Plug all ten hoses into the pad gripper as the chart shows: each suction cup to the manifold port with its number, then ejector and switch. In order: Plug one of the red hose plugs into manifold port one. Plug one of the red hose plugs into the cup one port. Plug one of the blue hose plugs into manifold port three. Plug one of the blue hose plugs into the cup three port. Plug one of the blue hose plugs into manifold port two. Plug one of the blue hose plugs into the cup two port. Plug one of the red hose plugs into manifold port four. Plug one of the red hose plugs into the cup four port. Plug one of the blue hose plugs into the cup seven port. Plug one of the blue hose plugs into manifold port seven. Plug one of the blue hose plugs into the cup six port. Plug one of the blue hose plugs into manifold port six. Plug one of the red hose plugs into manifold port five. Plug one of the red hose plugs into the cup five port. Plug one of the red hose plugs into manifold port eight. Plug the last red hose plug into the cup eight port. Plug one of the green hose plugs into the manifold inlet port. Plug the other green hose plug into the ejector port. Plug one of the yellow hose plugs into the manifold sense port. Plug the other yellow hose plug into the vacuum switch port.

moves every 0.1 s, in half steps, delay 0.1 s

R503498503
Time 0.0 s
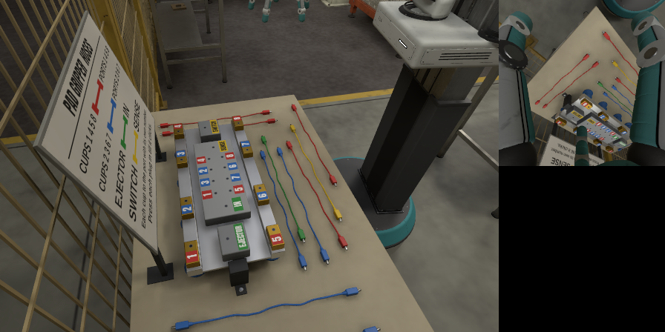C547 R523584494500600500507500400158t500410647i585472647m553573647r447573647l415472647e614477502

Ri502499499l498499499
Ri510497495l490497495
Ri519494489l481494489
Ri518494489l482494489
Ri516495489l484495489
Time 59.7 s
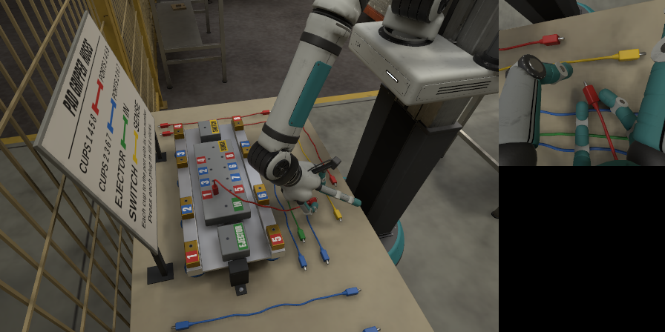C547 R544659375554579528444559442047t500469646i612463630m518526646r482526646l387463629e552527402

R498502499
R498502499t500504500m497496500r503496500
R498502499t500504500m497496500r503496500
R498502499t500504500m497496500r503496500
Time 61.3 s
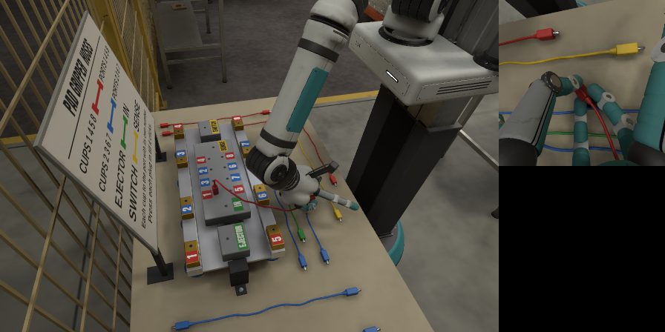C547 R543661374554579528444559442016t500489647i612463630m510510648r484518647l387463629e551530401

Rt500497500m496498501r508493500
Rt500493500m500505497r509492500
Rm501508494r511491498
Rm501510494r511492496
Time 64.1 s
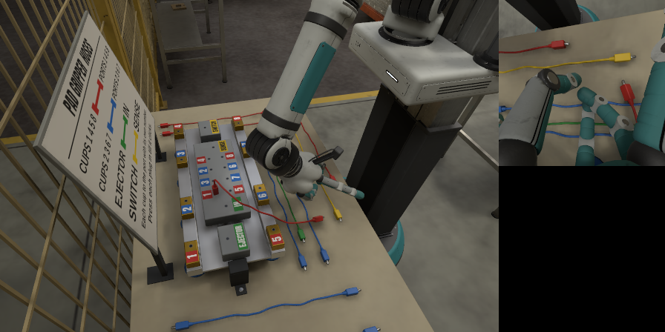C547 R543650374554579528444559442009t500485647i612463630m502505642r498518647l387463629e554521404

Rr498496499
Rr498497499
Rr498497500
R502496501r498497499
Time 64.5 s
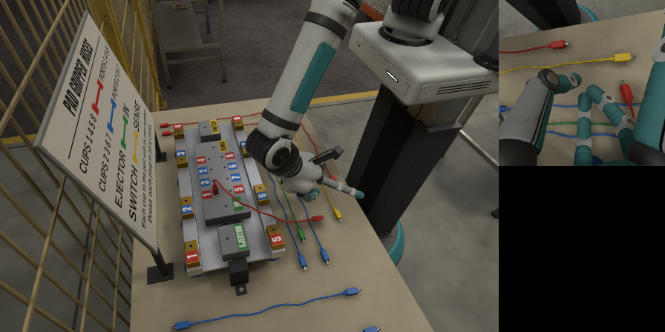C547 R543650374554579528444559442013t500485647i612463630m509511646r494514647l387463629e554521404

R498490499500502503500r498498500
R495482496501506508500
R488468493500512516500
R483454489498516522500
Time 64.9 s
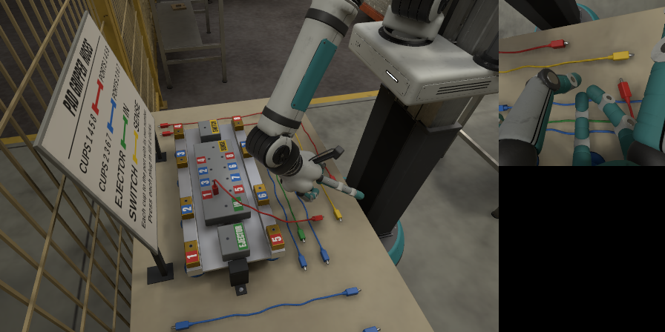C547 R542648373553580528441558444013t500485647i612463630m508511647r491512647l387463629e554520404

R476442485497520526500
R475436483497522529500
R474436481499522530500
R474436481499522530500
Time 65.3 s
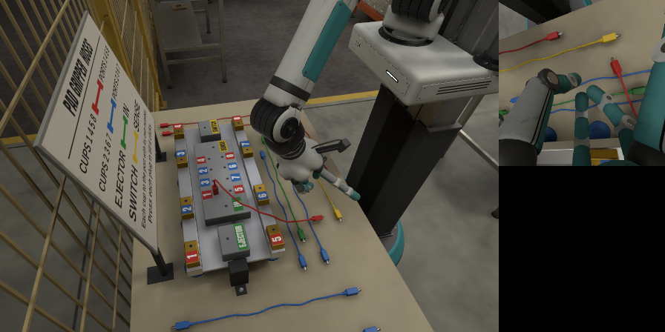C547 R537638370540589520424545453013t500485647i612463630m508511647r491512647l387463629e560508410

R472440480499524530500
R469444478499524530500
R463454473497522529500
R458464469497522529500
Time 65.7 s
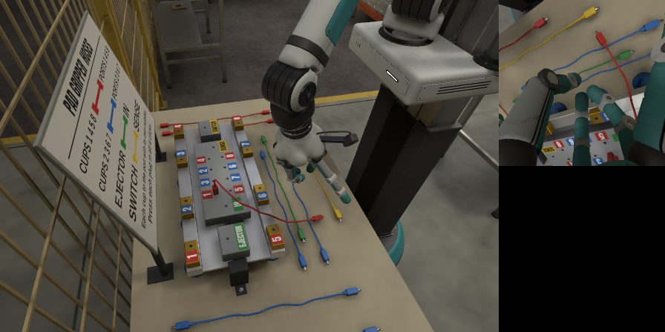C547 R530625365523596514409526467013t500485647i612463630m508511647r491512647l387463629e567499415

R454476465499522530500
R451484462499522530500
R447492460498524532500
R446498462498524532500
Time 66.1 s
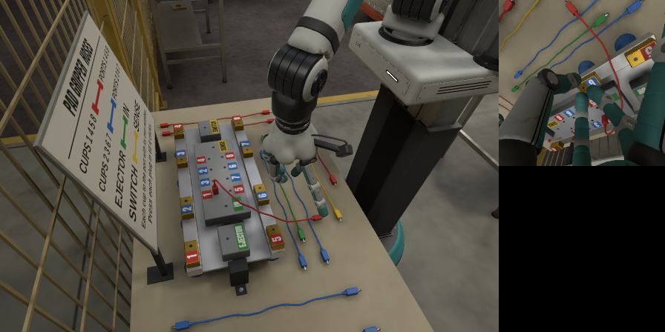C547 R519620357504599511402506483013t500485647i612463630m508511647r491512647l387463629e569498414

R449498461499522530500
R447498460499522530500
R447498460498522532500
R447498460498522532500
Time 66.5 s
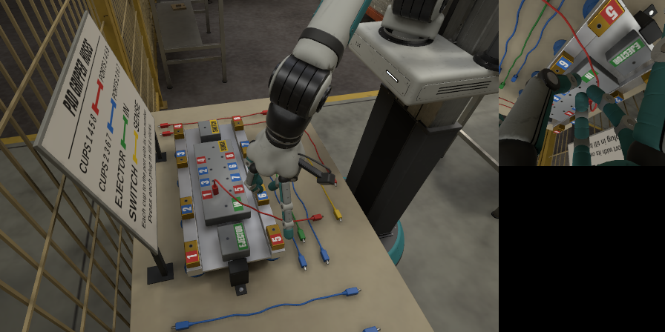C547 R507620348484598512401484500013t500485647i612463630m508511647r491512647l387463629e568502409

R447498460498522532500
R446500462498522532500
R446500462498522532500
R449500461498522532500
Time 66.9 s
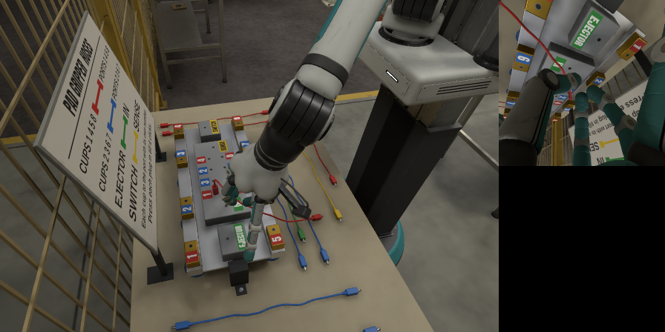C547 R494620340465592515409462516013t500485647i612463630m508511647r491512647l387463629e567510402

R449504461498522532500
R449510461499522530500
R454524465500520526500
R457538470498514522500
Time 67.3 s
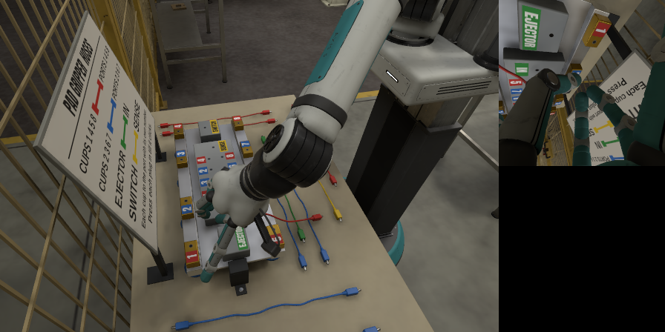C547 R482621331449583522423444531013t500485647i612463630m508511647r491512647l387463629e564523394

R468550479499508514500
R479552488499504507500
R491540495499502504500
R499526502
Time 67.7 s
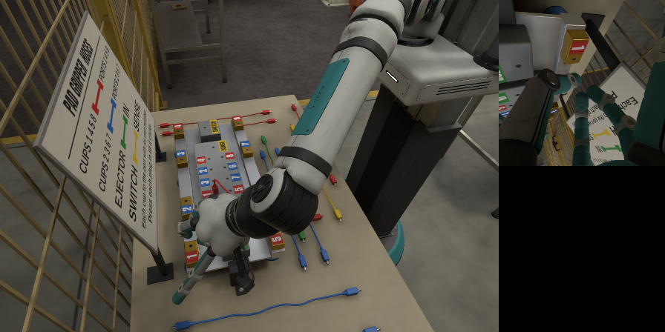C547 R474631325442577526432437537013t500485647i612463630m508511647r491512647l387463629e561541388

hold
R502502504
hold
hold
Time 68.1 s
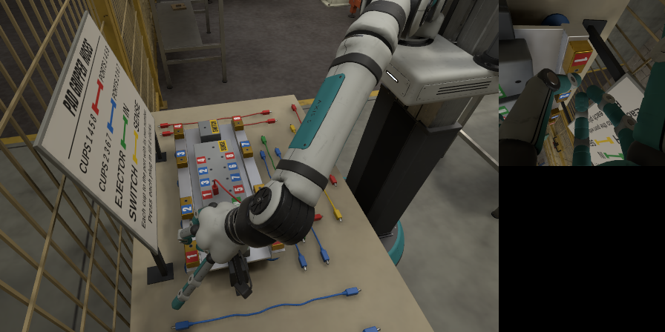C547 R474635325441577526433436537013t500485647i612463630m508511647r491512647l387463629e561544388

R500484503t500499500m501501500r500501500
R500470503t500496500m503504500r498504500
R503462503t500492500m505507500r495507500
R505464504t500490500m506509500r494508500
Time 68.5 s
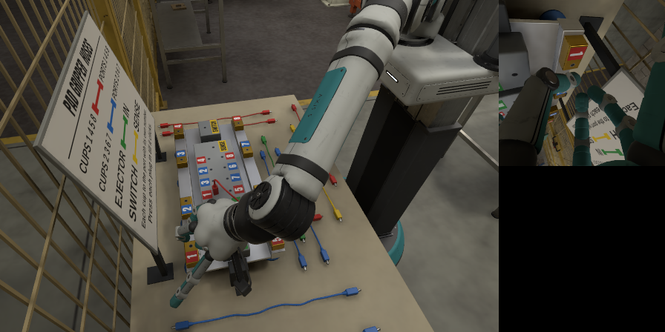C547 R474631325441577526433436537017t500483647i612463630m510513646r490514647l387463629e561542388

R508458499
R513454497r497504500
R517450495
R515452497
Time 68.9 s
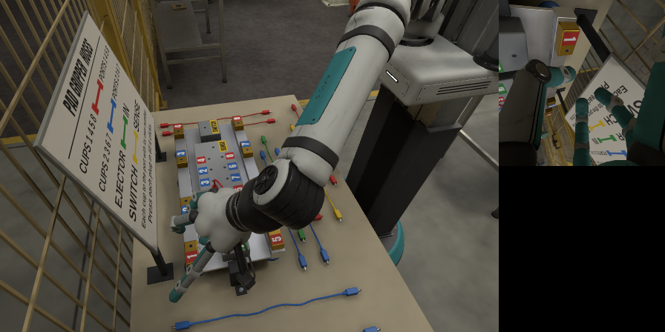C547 R475622324441577526433436537035t500474647i612463630m515521647r485521647l387463629e562537389

R511468499
hold
hold
hold
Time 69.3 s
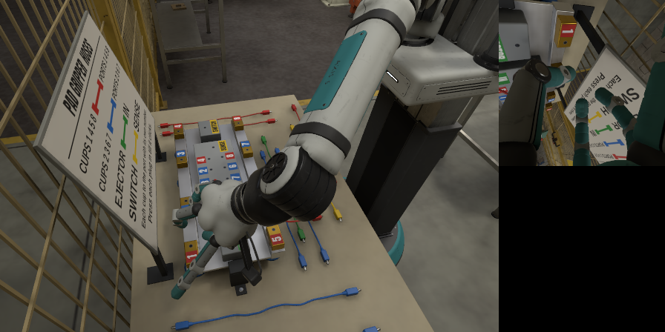C547 R477617324442577526433436537036t500474647i612463630m515521647r485521647l387463629e564533389

R509496508500498497500t500497500m502502500r498502500
R518494512501494493500
R530492520500490484500
R543494530500486477500
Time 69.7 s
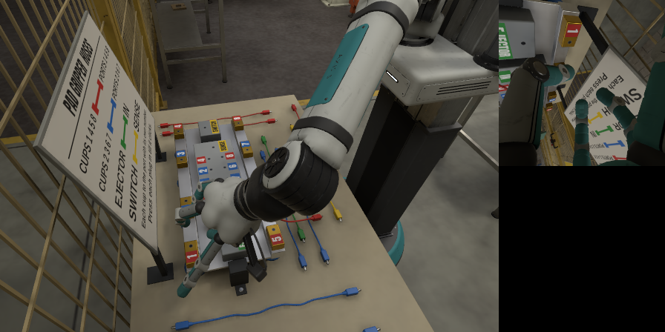C547 R479617325444579525429439535040t500472647i612463630m517523647r483523647l387463629e564531390

R553494536500484474500
R561494539500482472500
R564492539500480469500
R562492538501480467500
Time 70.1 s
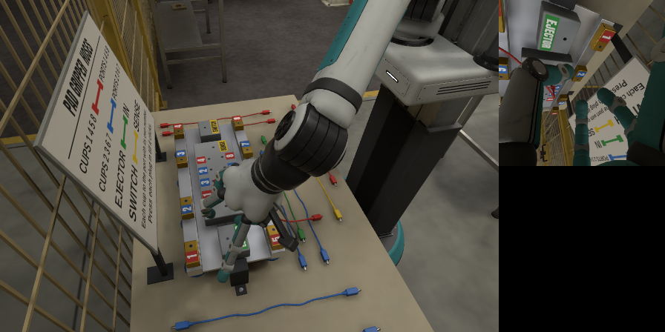C547 R491617331457588518415454525041t500471647i612463630m517523647r483523647l387463629e567517396

R561494539501482467500
R561494539501482467500
R561498539501480467500
R561504536501480467500
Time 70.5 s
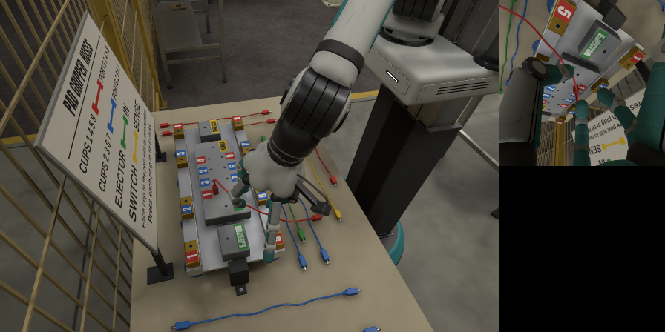C547 R505616339476596513404474512041t500471647i612463630m517523647r483523647l387463629e570506404

R555516534500480469500
R552526532500480469500
R549536532501482467500
R549542532501482467500
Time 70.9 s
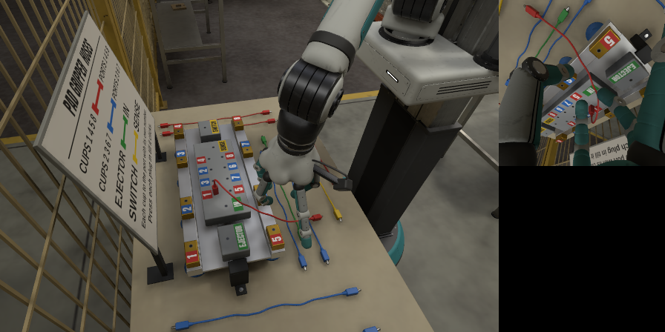C547 R517621345496599511400497497041t500471647i612463630m517523647r483523647l387463629e570502408

R547546531501480467500
R549546529500480469500
R549546529501480470500
R547544531501480470500
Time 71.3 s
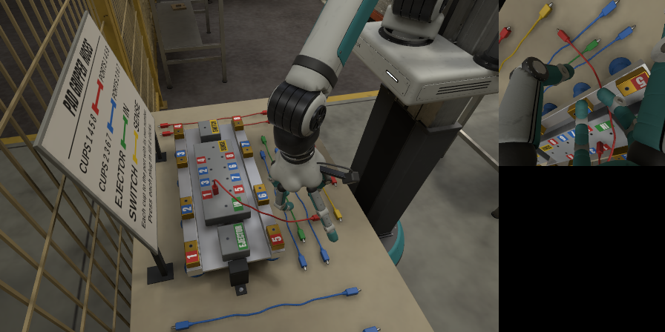C547 R528631351518598512404520483041t500471647i612463630m517523647r483523647l387463629e566505407

R547546531500480469500
R546546529500482469500
R547548528500482472500
R547550528500484474500
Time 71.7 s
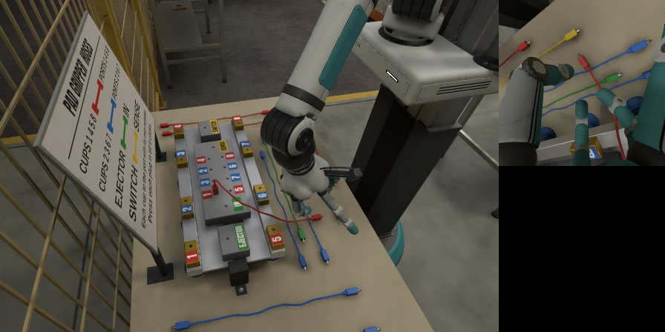C547 R538641357537591516414540469041t500471647i612463630m517523647r483523647l387463629e562511404

R542552524500488482500
R532550521500494490500
R520538514499498494500
R511524509
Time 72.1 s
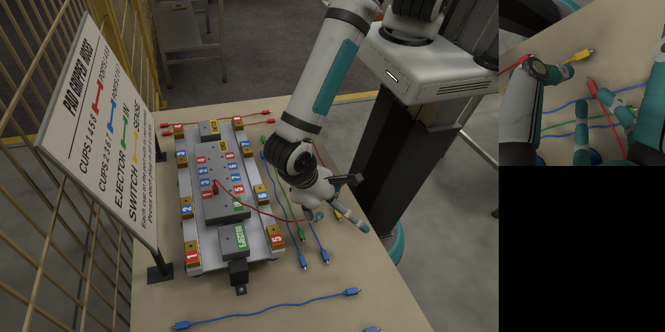C547 R547652361546587520422550463041t500471647i612463630m517523647r483523647l387463629e559519401

R505512504500500500500
hold
hold
hold
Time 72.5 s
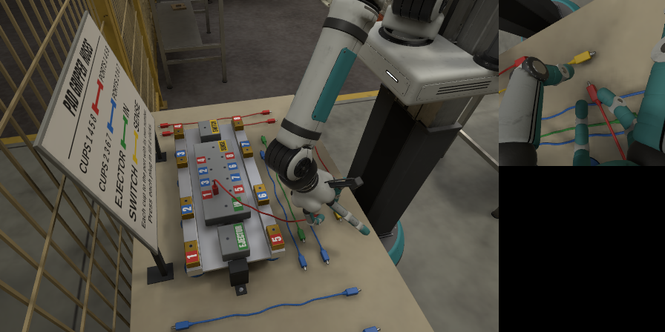C547 R547654361547586520422551463041t500471647i612463630m517523647r483523647l387463629e558521400

R497508503
R496520502500498500500
R494524501
R496522499
R499516502
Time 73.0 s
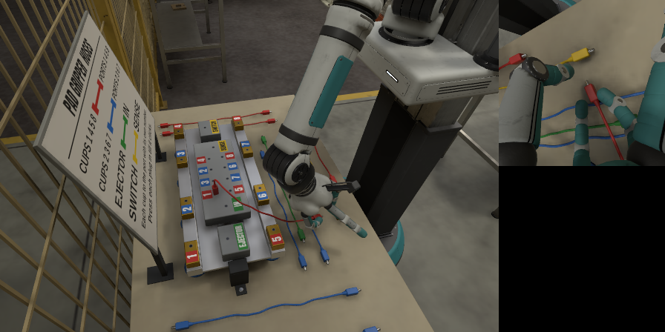C547 R546658361547586520423551462041t500471647i612463630m517523647r483523647l387463629e557524399

R500510503t500503500m499499500r501498500
R497502500t500506500m497496500r503496500
R496502499
R497502500t500506500m497496500r504496500
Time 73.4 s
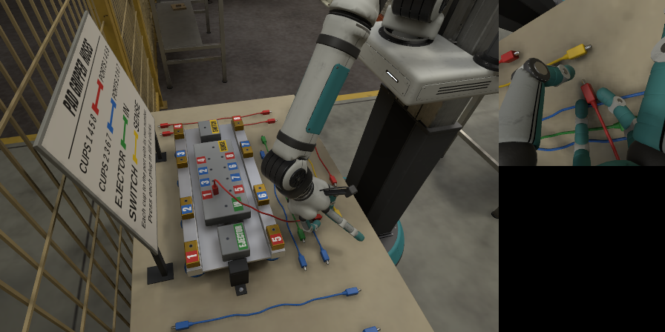C547 R546661361547586520422551462038t500474647i612463630m516522647r484522647l387463629e556526398

R497502500t500506500m497496500r504496500
Rt500506500m497496500r503496500
Rt500506500m499500500r501499500
Rt500506499
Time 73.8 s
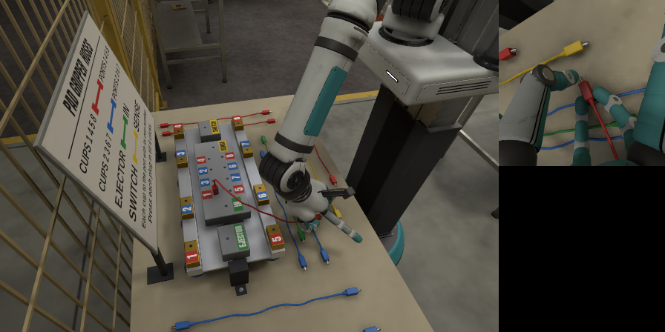C547 R545661361547586520422551462026t500481647i612463630m514518647r487517647l387463629e556528398

Rt500506499r500501499
Rt500506499
Rt500505500
Rt500504501
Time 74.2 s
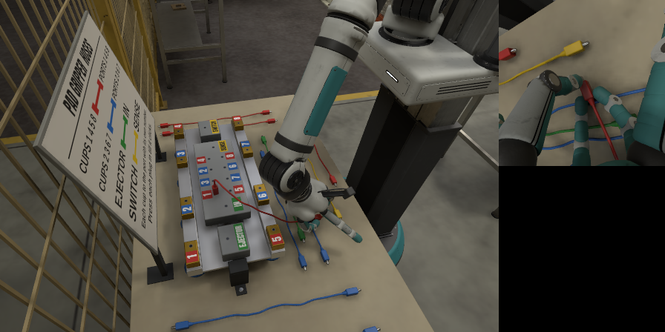C547 R545661361547586520422551462022t500489646i612463630m514518647r486518647l387463629e556528398

Rt500504500
Rt500504500m499499500
Rt500503497i499501501m497496498r503497498l501501501
Rt500506495i496501503m495493496r505494497l504501503
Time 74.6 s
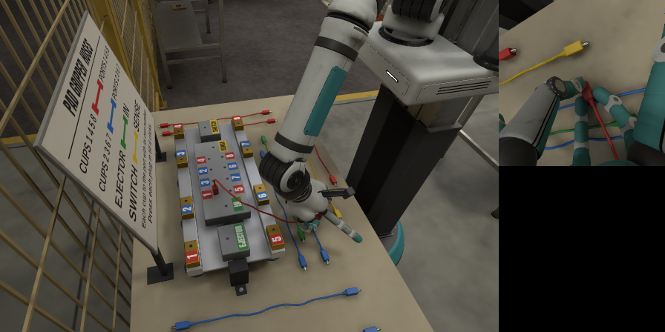C547 R545661361547586520422551462019t500494647i612463630m514518647r486518647l387463629e556528398

Rt500507494i495502504m494492495r506493496l505502504
Rt500501498i498501502m494495497r505495498l502501502
Rt500492502i502499498m495497500r505497500l498500499
Rt500493504i505499496m500504501r500504501l496499497
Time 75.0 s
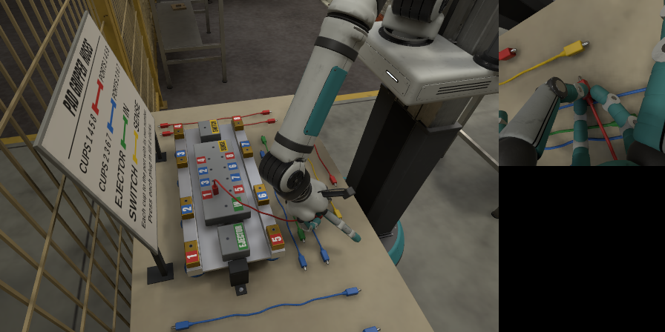C547 R545661361547586520422551462009t500499642i608465633m513513645r487513645l391465632e556528398

R502496501t500498502i502499498m498502500r502501500l499499499
R502492501t500492502i502499498m495498500r505498500l499499498
R502488501m494496500r507496500
R502476504m493495500r507496500
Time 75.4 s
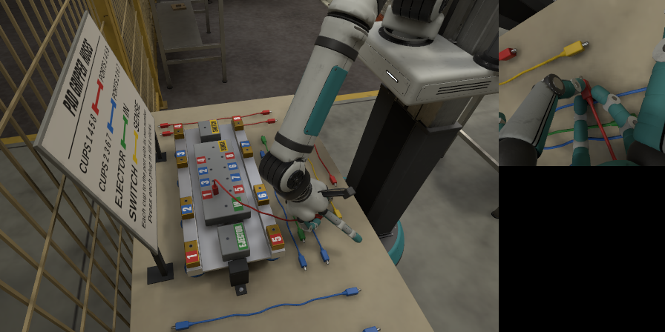C547 R545661360547586520422551462015t500492645i611464630m513515646r487515647l389464631e556527398

R502464504t500498501m492496499r508496499
R500452503r508497498l499500500
R502450501m491497497r509497497
R502466501m490497496r510497496
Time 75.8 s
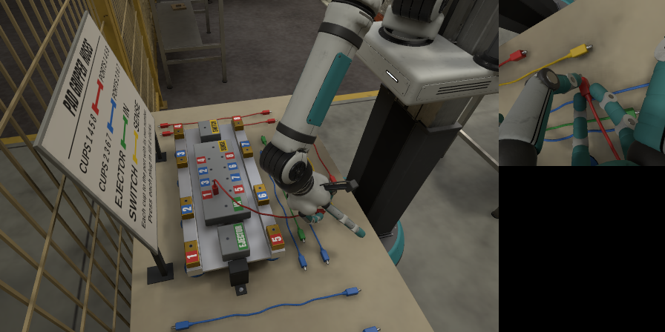C547 R545654361546586520422551462017t500486647i612463629m512512649r488512649l387463629e558522400

hold
R502498504501500498500m489498495r511497495
hold
Rm488498495r512498495
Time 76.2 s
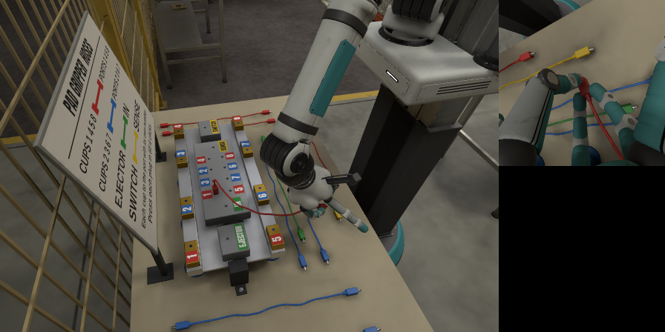C547 R545650361547586520423551463015t500486647i612463629m512511648r488511648l387463629e558520401

Rr512498494
Rm487498495r513498494
R497490500497502503500m486498494
R493480497498504506500r514499494
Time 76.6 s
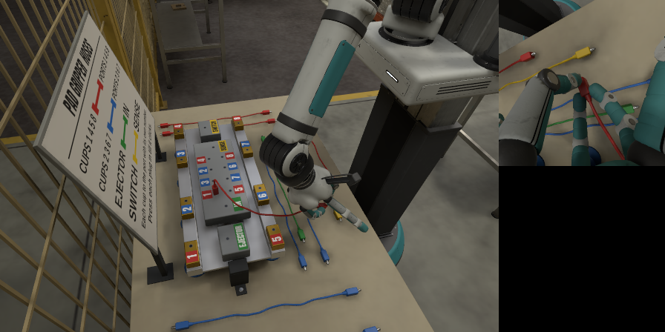C547 R545650361547586520423551463015t500486647i612463629m512511648r488511647l387463629e558520401

R484460492499506514500m485499494r515499494
R473442489497510523500
R467426486494512529500m484499494r516498494
R463418483494514533500r517498494
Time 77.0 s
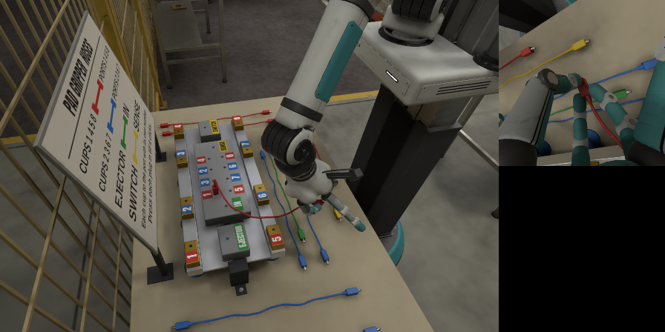C547 R541643359539591517416543466015t500486647i612463629m512511647r488512647l387463629e561513404

R458420479495514535500m483499494
R454424478495514535500r518498494
R445438473495516535500m482499494
R436452468495516535500m482499493r519498493
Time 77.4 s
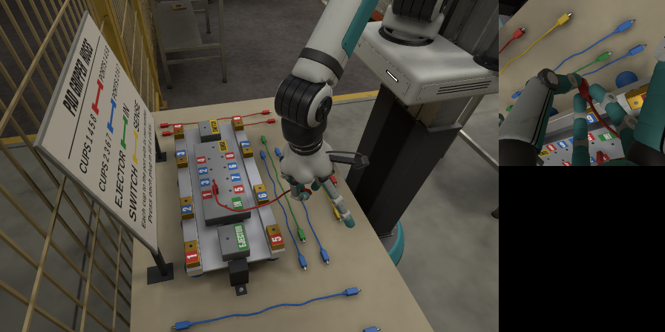C547 R531627354517598510405519474016t500486647i612463629m512512647r488512647l387463629e569501410

R428472465495514535500m481499493r520498493
R424484464495514535500m480498492
R421494461494514536500r520497492
R419498460494514536500m479498492r521497492
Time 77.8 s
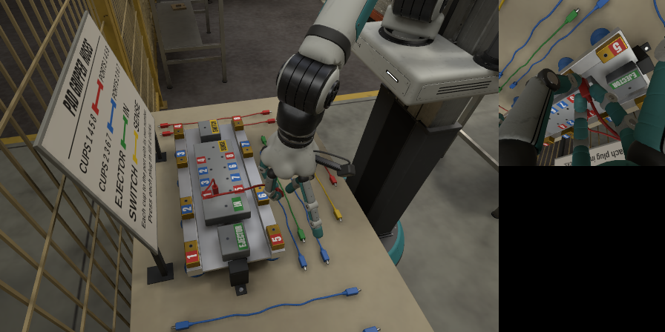C547 R515620346493600507401494485016t500486647i612463629m512512647r488513648l387463629e570500410

R419498460494516536500m479498491r522496491
R418498462494516536500m478498491
R418502462495514537500m478497491r522496490
R421506461495514537500m477497491r523496490
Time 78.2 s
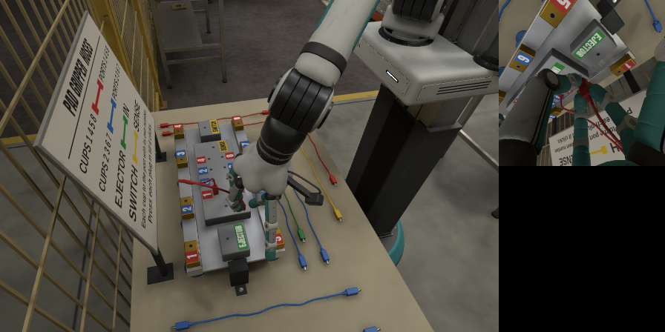C547 R496620338469595505405469497016t500486647i612463629m512512647r489513648l387463629e567507405

R427518464495512532500m477497490
R433530469496510527500m476497490r524496489
R446544477496508520500m476497489
R464552484497504513500m475497489
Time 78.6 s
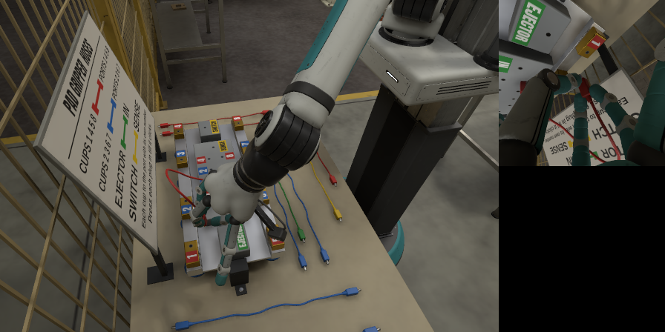C547 R479623330449585507415448506016t500486647i612463629m512512648r489512648l387463629e563519398

R482546493499502507500r525496488
R494532501m474496489r525495488
R500516503m474496488r526495488
Rr526495487
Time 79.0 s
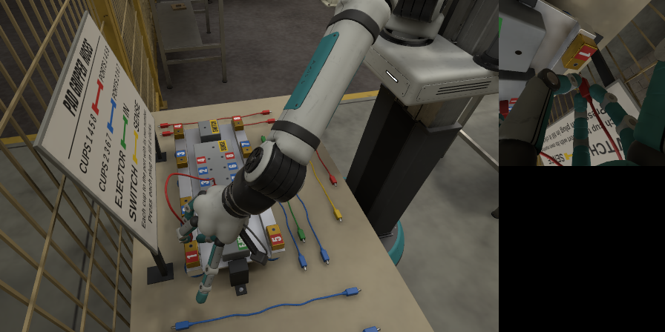C547 R474632327444582508418443509016t500486647i612463629m511512647r489512647l387463629e560529394

Rm473496487
Rr527495487
Rm472496487
R503504503499500502500r528495486
R503512503499500504500m471496486
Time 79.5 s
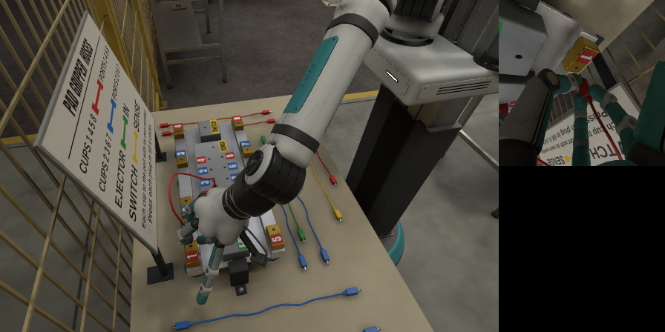C547 R473633327444582508418443509015t500486647i612463629m511512647r489512647l387463629e560529394

R502516504
R500512503500500503500r529495485
R500508503m470496485
R503506503
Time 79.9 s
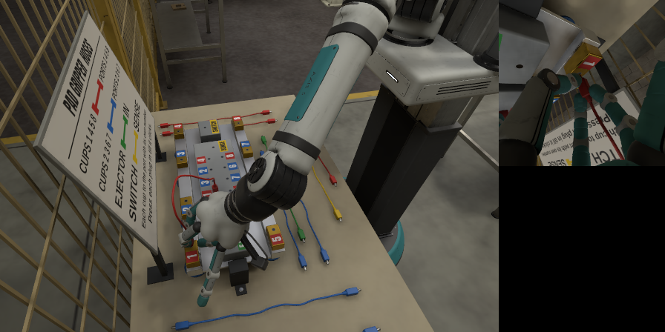C547 R473637327442581508420441509015t500486647i612463629m511512647r489512647l387463629e560531393

R503508503r530495484
R502510504m469495484
R502510504r531494484
Rm469495484
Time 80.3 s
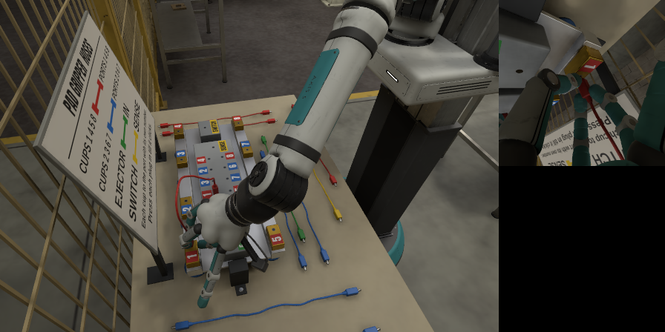C547 R473638327441580508420441509016t500486647i612463629m511512647r489513647l387463629e560532393

Rm468495483r532494483
Rr532493483
hold
R503508505m467494483r533493482
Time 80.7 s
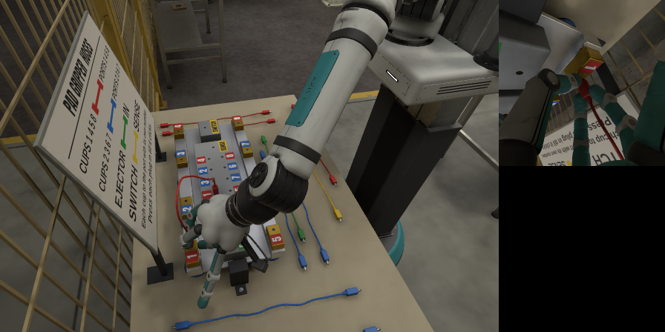C547 R473638327441580508420441509016t500486647i612463629m511512647r489513647l387463629e560532393

R502512507m467494482
R501518506
R499524507r534492481
R501524508m466494482
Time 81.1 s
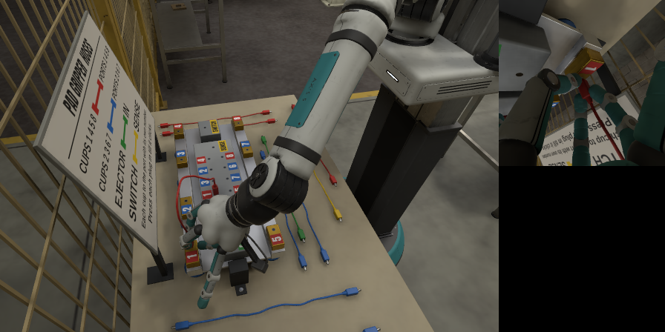C547 R473639327441580507420440509016t500486647i612463629m511513647r489513647l387463629e560532393

R502524507m466493481r535491480
R503518505
Rm465492481
R503510505m465492480r536490479
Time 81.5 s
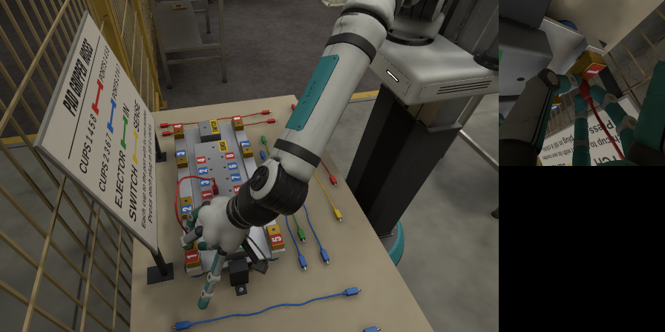C547 R473640327440580507421440509017t500486647i612463629m511513647r489514647l387463629e560533392

R503500505
R502498504m464491479
Rr536489478
Rr537490478
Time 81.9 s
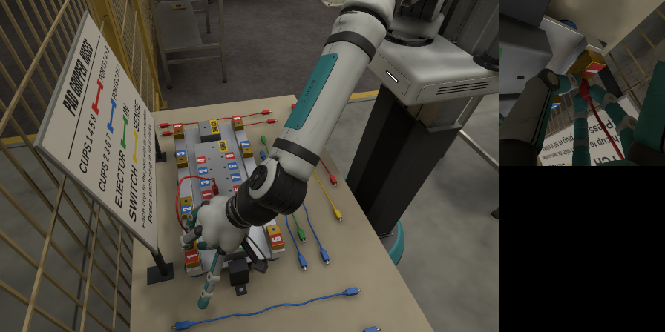C547 R473639327441580508420441509016t500486647i612463629m511513647r489513648l387463629e560533392

Rm463491478r537489477
Rt500501500m470493484r531492483
Rt500501499m489497495r512496495
R503498503i499501502m495498498r506498498l501500501
Ri498501502m496498498r504498498
Rl502501501
Rt500499500m496499498r504499498l501500501
Rt500495501i501500499m498502499r502502499l499500499
Rt500491501i502499498m500505499r500505499
